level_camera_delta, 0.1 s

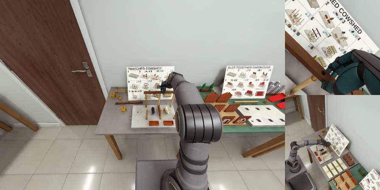R 150 468 547, -3 100 4, -3 -4 100, 13, tips 13 25 104, 20 51 105, 5 51 105. Base. Camera 662, 0 68 74, 100 0 0

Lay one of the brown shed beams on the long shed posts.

R500507500500500501487t501516495i499493497m500494497 B500500500
